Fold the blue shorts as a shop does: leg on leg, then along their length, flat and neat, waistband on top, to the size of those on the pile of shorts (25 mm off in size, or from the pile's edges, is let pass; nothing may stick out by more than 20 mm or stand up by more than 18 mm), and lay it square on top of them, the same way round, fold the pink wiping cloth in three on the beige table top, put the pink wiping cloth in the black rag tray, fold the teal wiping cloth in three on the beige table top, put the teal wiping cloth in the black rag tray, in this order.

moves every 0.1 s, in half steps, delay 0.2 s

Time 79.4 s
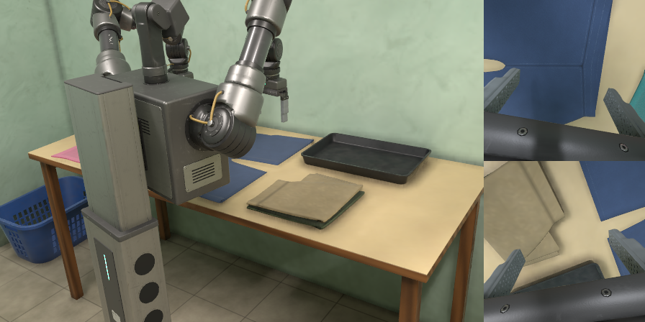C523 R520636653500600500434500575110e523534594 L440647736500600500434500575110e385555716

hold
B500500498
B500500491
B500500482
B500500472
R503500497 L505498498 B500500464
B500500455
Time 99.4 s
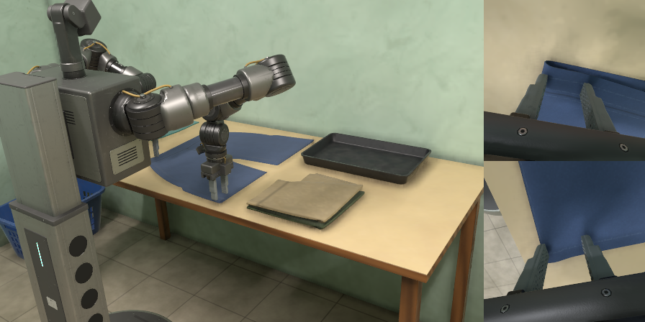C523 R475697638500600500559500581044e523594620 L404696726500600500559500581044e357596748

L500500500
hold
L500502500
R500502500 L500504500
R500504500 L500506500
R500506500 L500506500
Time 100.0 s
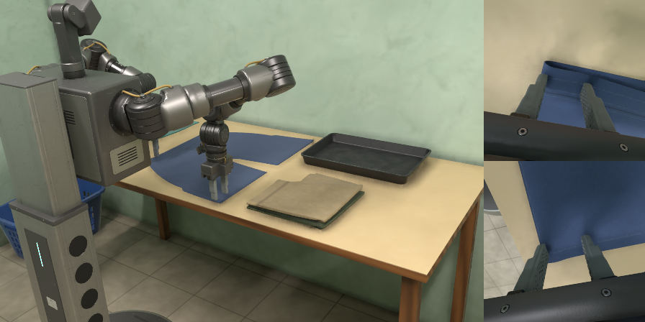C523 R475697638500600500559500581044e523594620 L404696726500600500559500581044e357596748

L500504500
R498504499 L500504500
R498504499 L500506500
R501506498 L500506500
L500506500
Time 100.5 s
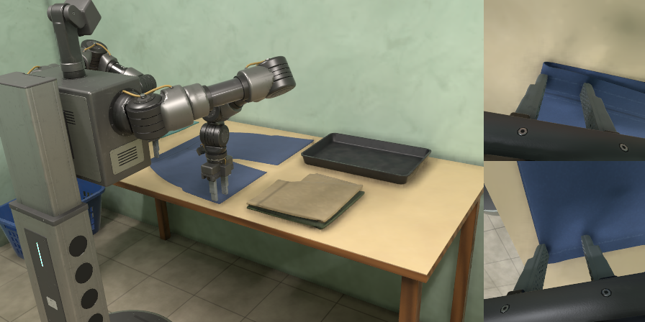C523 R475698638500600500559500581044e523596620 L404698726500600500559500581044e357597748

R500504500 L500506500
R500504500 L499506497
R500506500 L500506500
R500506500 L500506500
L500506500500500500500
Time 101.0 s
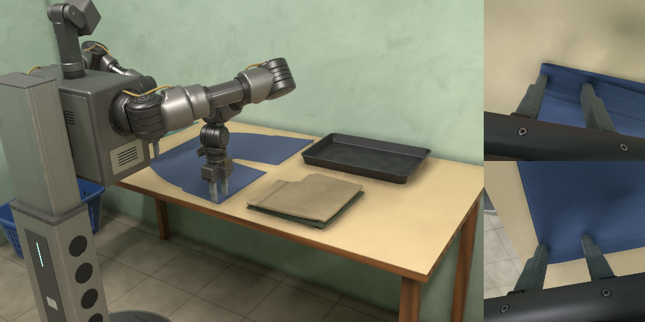C523 R475699638500600500559500581044e523596620 L404699726500600500559500581044e357598748

hold
hold
R500504500498500499494 L500504500500500500494
hold
R500506500 L500506500
hold
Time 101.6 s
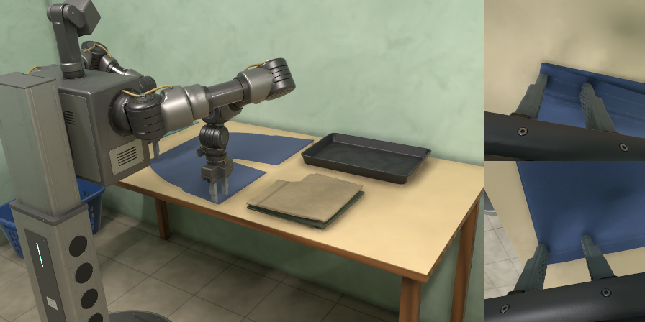C523 R475699638501600500559499581039e522596621 L404699726500600500559500581044e357598748

R500504500
hold
hold
hold
R500506500499500502495 L498504499500500500495
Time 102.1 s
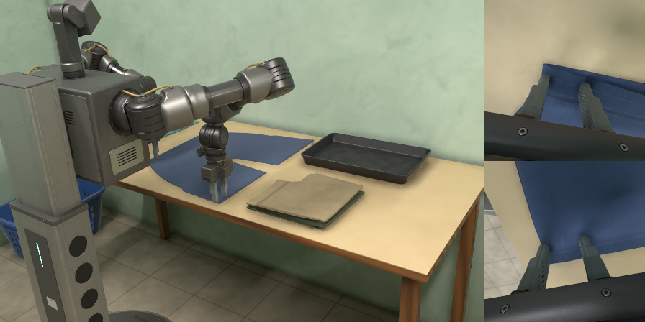C523 R475699638501600500559499581038e522596621 L404699726500600501559499581038e357598748

hold
R500504500 L498506499
hold
R499504497500500500495 L500506500499500502494
hold
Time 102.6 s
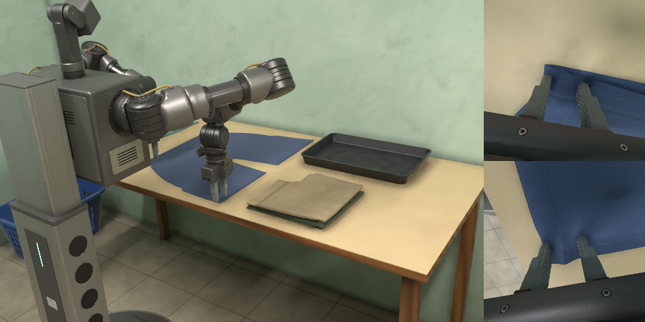C523 R475699638501600500559500581034e523596621 L404699726500600501559499581034e357598748

hold
R500506500
R500506500497498501494 L498506499500500500495
R501504498
hold
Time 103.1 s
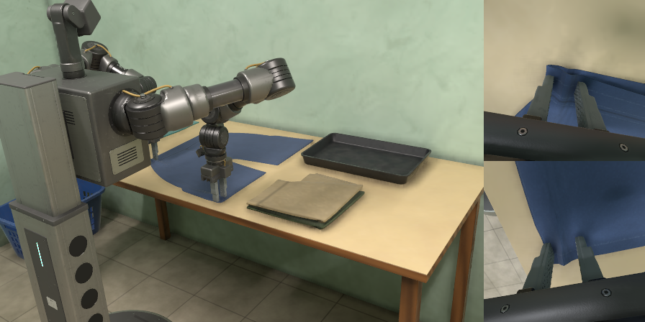C523 R475699638501600500559500581024e523596621 L404699726500600501559499581024e358598748

hold
R501504498500502500495 L498504499498500499495
hold
R500506500 L500506500
L500506500499500502500
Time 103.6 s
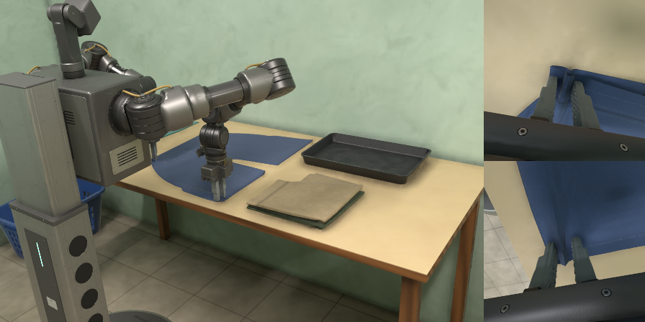C523 R475699638500600500559500581020e523597621 L404699726501600500559499581020e357598748

hold
hold
R500504500500500500494 L498506499500500500494
hold
hold
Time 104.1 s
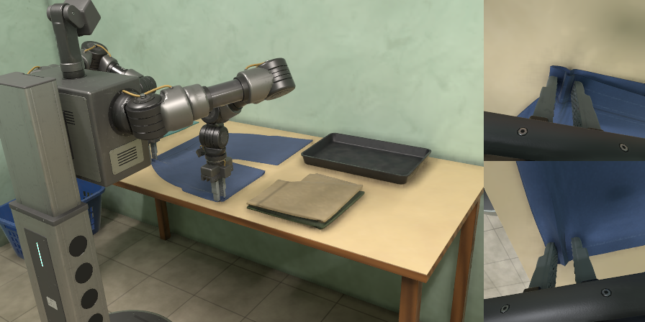C523 R475699638501600500559499581020e523597621 L404699726500600500559499581020e357598748

hold
R502506501499500502495 L499506502499500502495
hold
hold
R502504501
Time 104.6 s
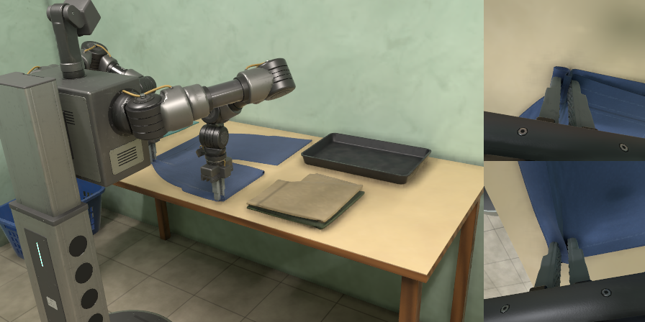C523 R474699638500600500559500581011e523597620 L404699726500600500559500581011e358598748

R502504501498500499496 L499506502500500500496
R502506501 L499506502500500500504
L497508501500500500505
L498506499
L498506499500500500490
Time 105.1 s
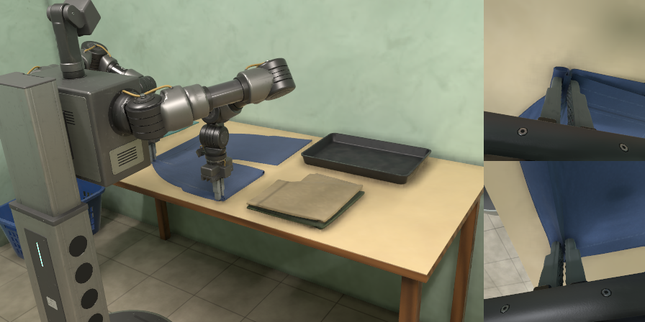C523 R474699638500600500559500581005e523597621 L404699726500600500559500581009e357598748

R502504501
hold
hold
R502506501 L499506502
hold
hold
R502504501
hold
R502506501
hold
hold
hold
R502504501
hold
hold
R502506501
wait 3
R502504501
hold
hold
R502506501
hold
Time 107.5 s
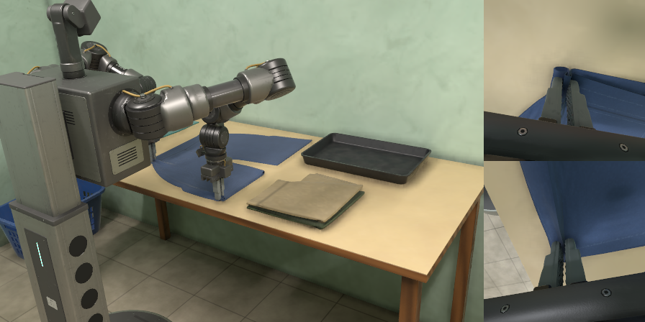C523 R474699638500600500559500581005e523597621 L404699726501600500559500581008e357598748

hold
hold
R502504501
hold
hold
R502506501
hold
hold
hold
R502504501
hold
hold
R502506501
hold
hold
hold
R502504501
hold
hold
R502506501
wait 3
R502504501
hold
hold
R502506501
hold
hold
R505500504 L500502504
R508494507 L503500508501500503500
R510486513501500498495 L504496510
R510480513 L506494511
R511474515 L507490514500498500500
R513470516 L507488514
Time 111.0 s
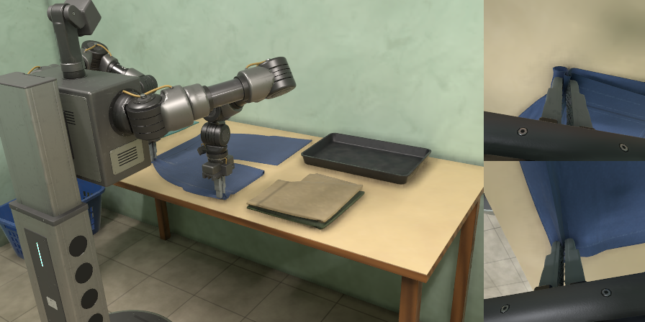C523 R476696640501600500559500581003e523594620 L405698727500600500559500581007e358597748

R515464521 L509484515
R517462522 L509484515502500501500
R518456525 L510482513
R520454525 L509484510
R519450527 L507482509
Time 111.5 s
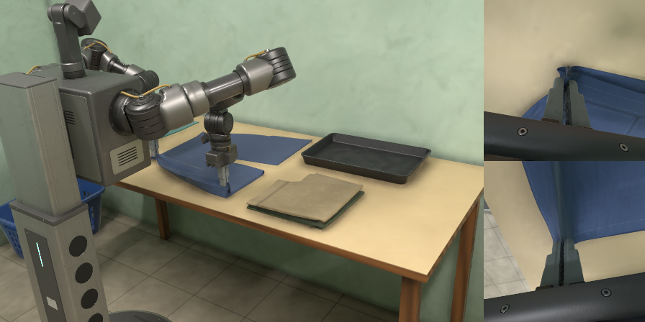C523 R480687645501600500559500581002e523586617 L408694730499600500559500581005e358595747

R519450527e495456487 L505484509
R521450528e492456488 L505484509
R521450528e493460486 L505484509
R520452530e495464487 L505484509
R522452531 L505484509
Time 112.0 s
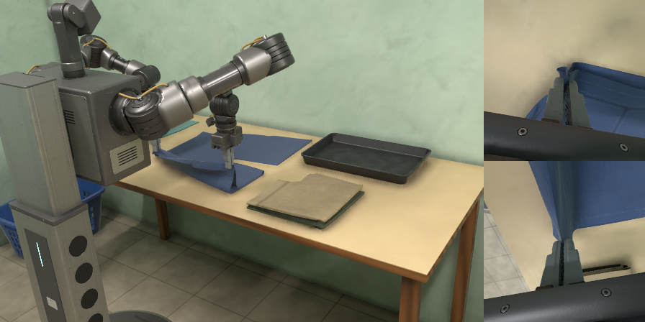C523 R485674652501600500559500581002e521576613 L409690733499600501559500581005e358592747

R522454531500500500500 L507482509
R524454531 L507482509
R525456534 L507482509
R526456537 L507482509
R526460537 L508482512
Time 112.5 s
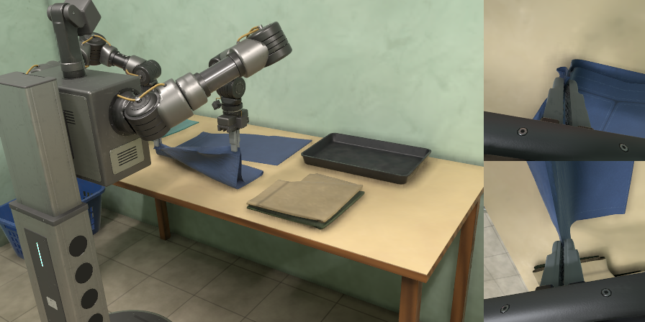C523 R491663660500600500559500581002e519569611 L411685735499600500559500581005e358589746

R526460537 L508482512
R528460537 L508480512
R528460537 L508480512
R526464537 L509482510
R525470534 L507484509
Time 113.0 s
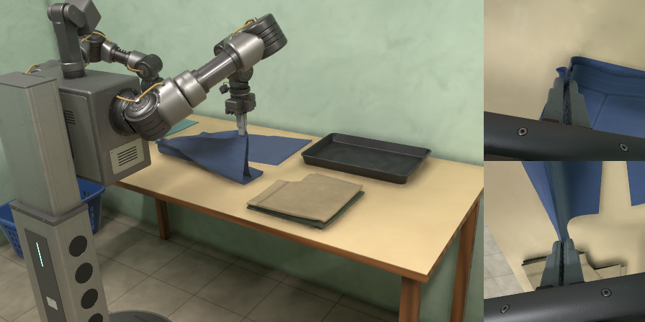C523 R498652669500600500559500581002e516564614 L413680738499600500559500581005e359586746

R519478527 L505488509
R516482519e487486510 L503490508
R509490510
hold
R500500500
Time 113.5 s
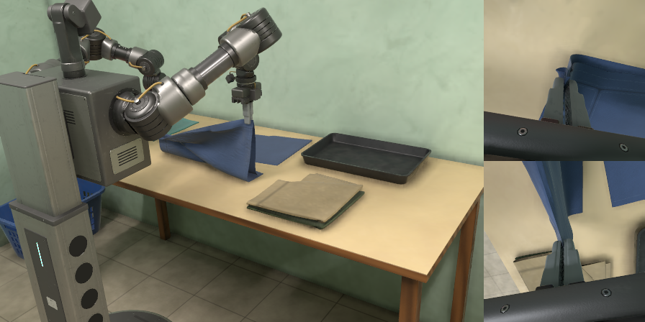C523 R502647676501600500559500581002e512561617 L415677740499600500559500581005e359584745

hold
hold
hold
hold
L497500501
hold
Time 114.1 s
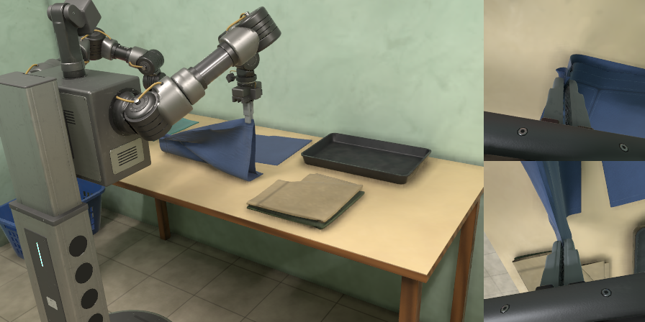C523 R502647676501600500559500581002e512561617 L414677740499600500559500581005e359584745

hold
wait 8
B504500500
B515500501
B530500501
B544500500
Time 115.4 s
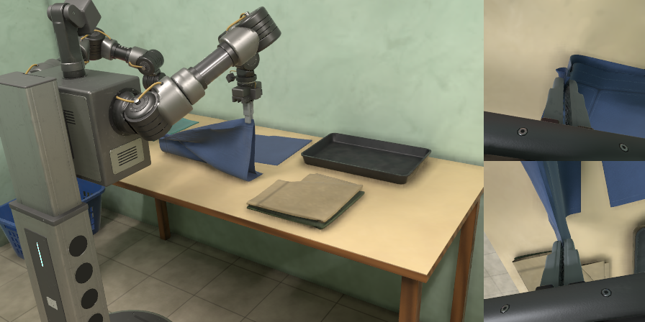C523 R503647676501600500559499581002e514561619 L415677740500600501559500581005e360584747

B554500500
B560500500
L500500500 B562500501
B558500500
B550500500
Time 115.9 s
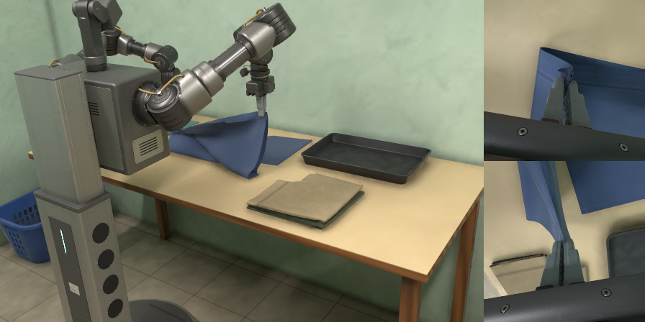C523 R518647698500600500559500581002e530561642 L430678762499600500558500581005e376584769

B539500500
B525500501
hold
hold
hold
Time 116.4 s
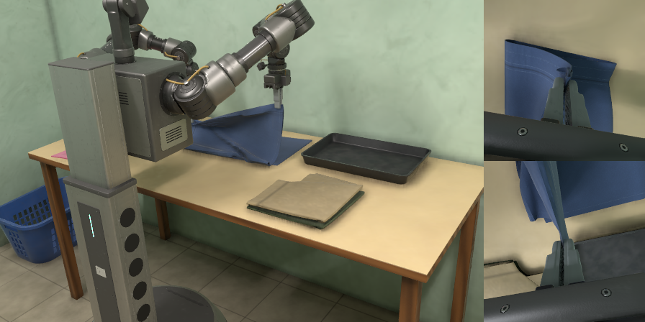C523 R531648716500600500558500581002e540561656 L442678779499600500558501581005e387584784

hold
hold
hold
hold
hold
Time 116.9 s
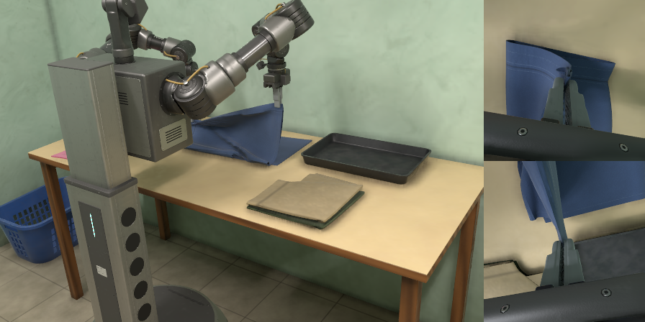C523 R530647715501600500558500581002e540561656 L442678778499600500558500581005e386584783

hold
hold
hold
R500500500
hold
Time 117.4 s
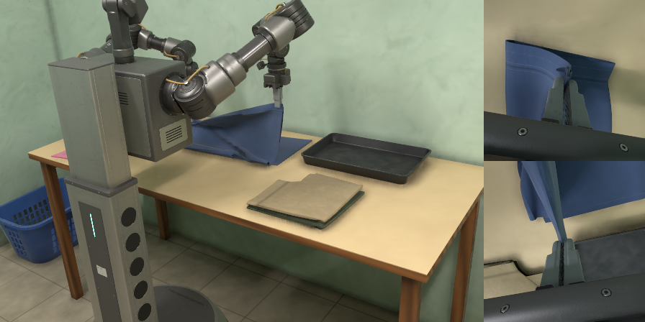C523 R530647715501600500558500581002e540561656 L442678778499600500558500581005e386584783

hold
hold
hold
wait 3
R504504506 L500502500
R510512513 L501504503
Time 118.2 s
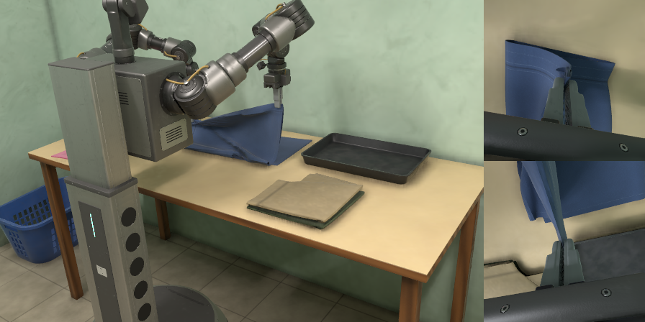C523 R530647715501600500558500581002e540561656 L442678778499600500558500581005e386584783

R517520522 L502506505
R520524530 L504506506
R523530533 L506508507
R524534536 L505510509
R526536537 L503512508
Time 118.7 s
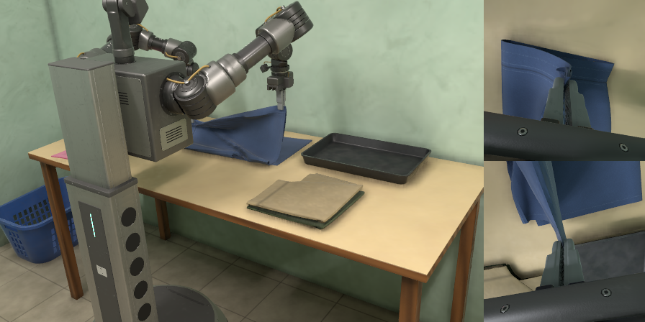C523 R534652721500600500558500581002e539565662 L442679779499600500558500581005e387585783

R524536536 L504512506
R523536533 L504512506499502497500
R523538533 L506510507
R524538531 L503512508
R522540531 L503512508
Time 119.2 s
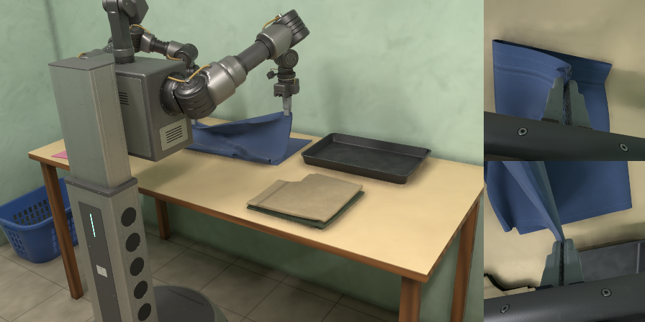C523 R540662729500600500558500581002e537572671 L444682781500600500559500581005e388588784

R520540530 L504514506
R518540529 L504514506
R519540527e492546529 L504514506
R517542527 L503514508
R518542525 L504514506
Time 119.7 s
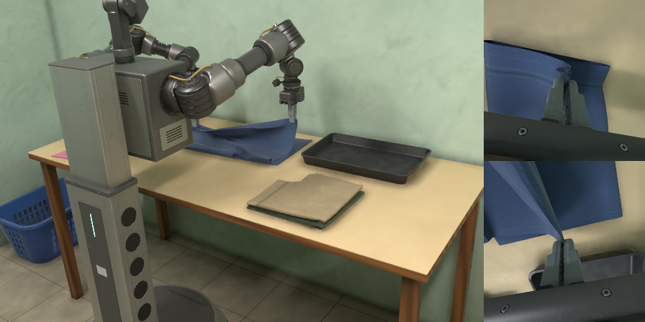C523 R545672737500600500558500581002e534582679 L445686783500600500559500581005e389590784

R518544525 L504516506
R516542524 L502516505
R512542522e482554529 L502516505
R513540521 L502514505
R513540516 L502514505
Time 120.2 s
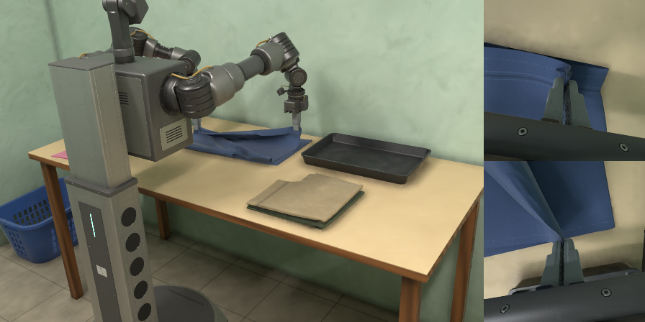C523 R549683743500600500558500581002e530593687 L446690784500600500559500581005e391593784

R511534515 L503512503
R508530512 L501512503
R508528512 L501510503
R507526509 L501508503
R505520509 L501506503
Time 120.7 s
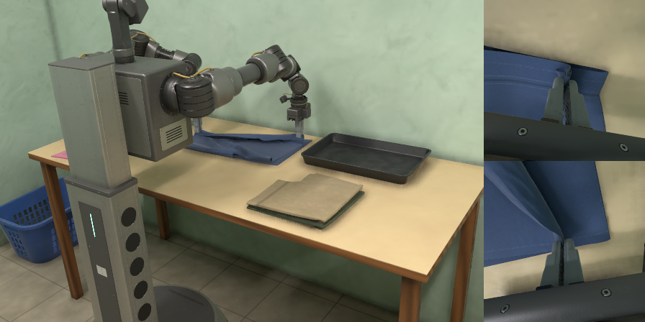C523 R552691747500600500558500581002e525603693 L446693785500600500559500581005e392596784

R504516506 L501506503
hold
R502502501 L500502500
hold
hold
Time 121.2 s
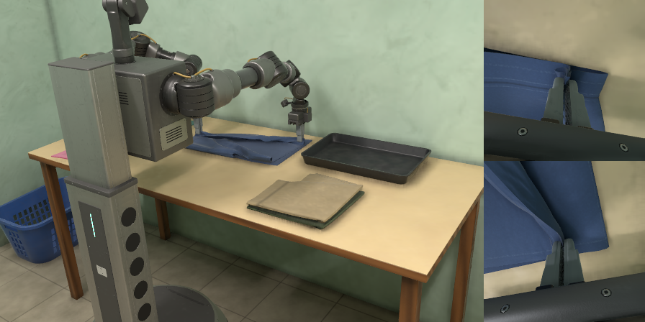C523 R553695748501600500558500581002e522607695 L447694786500600500559500581005e392597784

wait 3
L500500500
hold
hold
R502502501499502502523 L501500503499500502520
R503502503501502503540 L505498504499500502540
R502500505501502503540 L506498507500500500540
R504498506500500500540 L507498509502500501540
R502498505500500500540 L505498509502500501540
R502498505500500500533 L502498505500500500530
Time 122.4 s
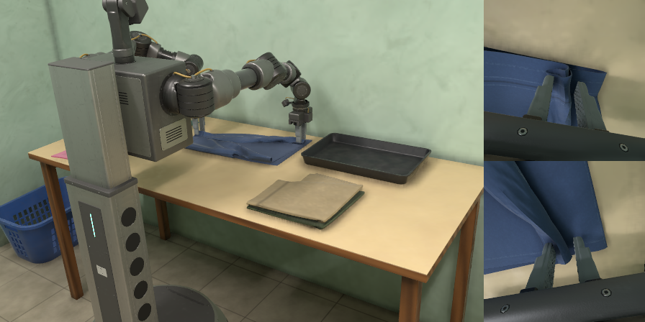C523 R554695749499600500559500580039e520609696 L447694787500600500559500581043e394597783

hold
L502500501
hold
hold
hold
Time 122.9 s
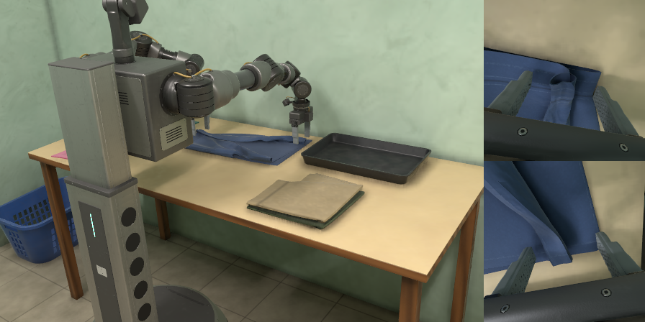C523 R554695750499600500559500581080e518610697 L448694788500600500559500581080e394597783

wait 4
R502500501501500498500 L500498500503500499500
R502500501503500497500 L501498503503500497500
R503498503506500496500 L504496506507500494500
R505496504509500493497 L508494507509500493500
R506496507510498491500 L510494508512500492500
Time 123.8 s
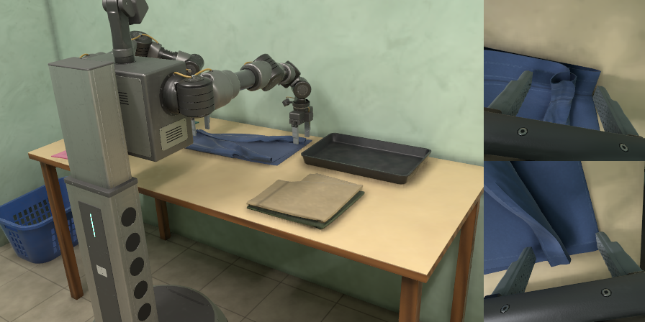C523 R554695750501600502559498580080e521609696 L448694789501600502559497581080e393596783

R507494509513498490500 L509494510512500492497
R507494509513500490495 L509494510513500490500
R507494509513500490494 L508494512513500490500
R506498511512500492500 L509496510513500490500e490492503
R507498509512500492496 L508496512513500490496
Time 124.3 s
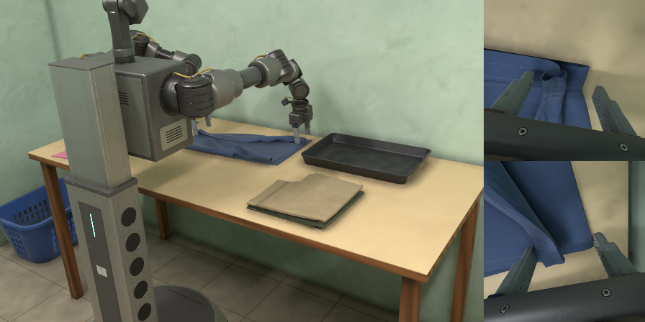C523 R556694752509599511558486580071e530604688 L451692791508599512558486580077e391596784

R507498509512500492500e524500478 L509498510513500490500
R508500507513500490495e526504474 L507500509512500492496
R507500509512500492500 L507500509510500491500
R507500509512498492494 L508498512510500491496
R507498509512500492500 L508498512512500492500
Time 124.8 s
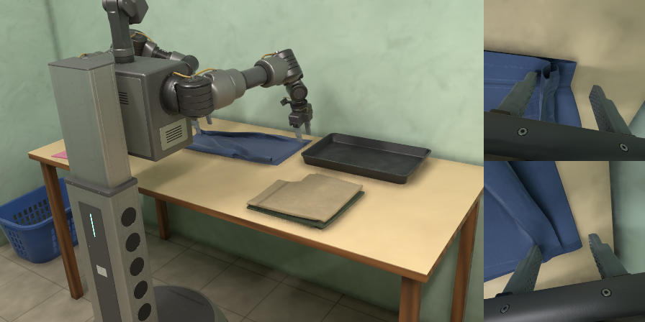C523 R558693755516596522557473578062e535604683 L453692794516596522557472578069e389595785

R505500509512500492495 L507500509512500492495
R507500509509500493500 L507500509509500493500
R507500509509500493495 L507498509509500493495
R506502511507500494500 L508500512509500495500
R507502509506500496494 L508500512507500494495
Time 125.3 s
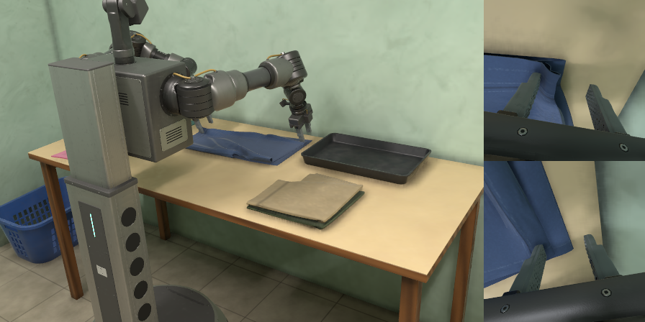C523 R559693757522593531554462575046e538604679 L455692796522592531554462575055e387596785

R509500510506500496500 L509500510504500495500
R507502509506500496496 L507500509504500495496
R507502509506500496500 L507502509505500498500
R507502509503500497496 L507504509505500498496
R507502509503500497500 L507504509503500497500
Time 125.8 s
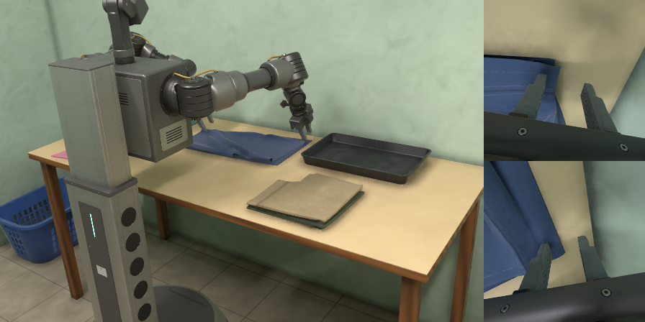C523 R561694760526590536553456573036e538605679 L456692799526590536553456573046e387598785

R503502508 L506504507
R502502505 L504502506501500498500
R503500503 L503502503
R504502502
L501500503502500501497
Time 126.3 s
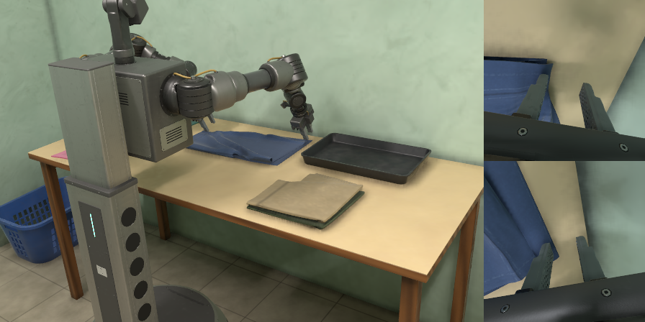C523 R562694762527589537552454572032e538606680 L458693801528588538552453572042e388599785

hold
hold
hold
hold
hold
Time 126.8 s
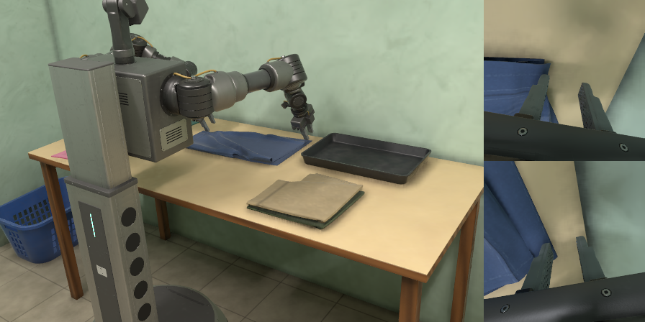C523 R563694762527589537552454572032e538607680 L458693801527588538552453571039e388599785

R500494500 L499490497496500500500e503486499
R498486499 L498480495492500503503
R498480499499500502500 L496466494489500506500
R496476498497500503503 L495460491487500510500
R494472500496500505500 L496452490485500511500
R490472498496500505506 L495446485484500513506
R491474496494500504500 L493444484485500511500
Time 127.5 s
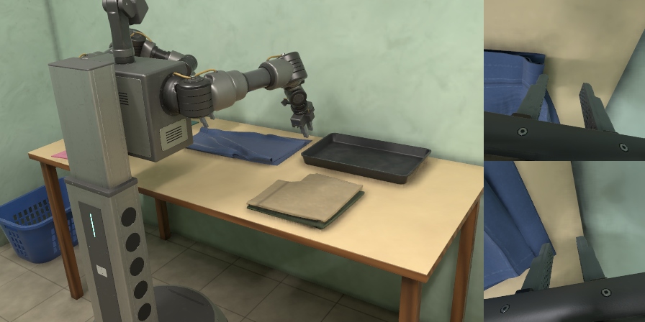C523 R562690762526589536552455573035e537603680 L457686800523592531554461575042e388592784

R489474495494500504504 L497442481487500510503
R486476497493500506500 L496444479487500510500
R485480494491500505510 L496444477487500510504
R483482493491500507500 L498446478487500510500
R478484491491500507511 L499448476487500510505e516460483
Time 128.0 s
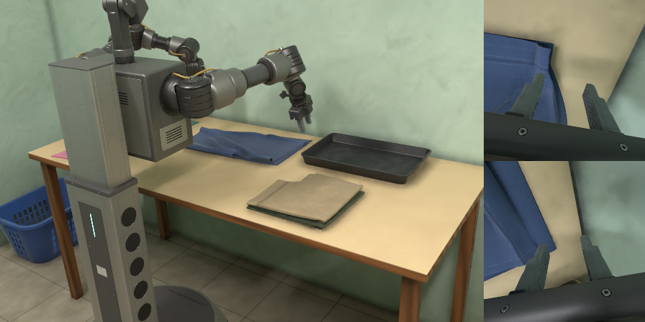C523 R559684761522593531554462575052e536599682 L456670795514597518557477579055e390582782

R473486491491500507500 L501446472488500508500
R471488490489500506508 L500446470490500509505
R472490489488500508500 L500448468490500509500e514458477
R473494491491500507504 L503450467491500507505e516450472
R478500491493500506500 L503450467491500507500e513454473
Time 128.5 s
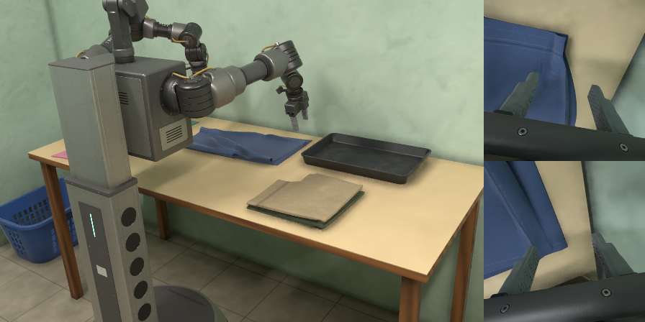C523 R553680758517596523556471578071e533595685 L456658788507599509558489580065e393572777

R478506491493500506503 L504450465491500505504e513456473
R481510494494500504500 L503454467494500504500
R480516496494500504500 L502460468496500505503
R484516496495500502500 L503468471496500505500e509470478
R489516495 L504472476497500503503e508466475
